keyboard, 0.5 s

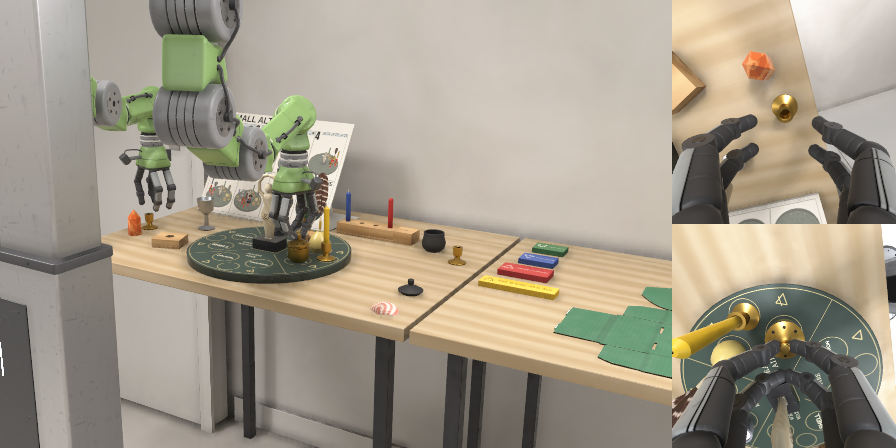R -86 480 1668, 0 100 0, -76 0 -65, 6, tips 18 -10 146, 18 13 146, -18 6 144, -18 -5 143. L -463 496 1987, 0 100 0, -65 0 76, 60, tips 18 38 146, 18 -38 147, -18 -38 146, -18 38 146. Base. Camera 563, 0 27 96, 100 -1 0

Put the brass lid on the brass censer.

R> f6 x6 thumb 0 -3 2 index 0 3 2 middle 0 2 1 ring 0 -2 1 L> d6 r2 s2
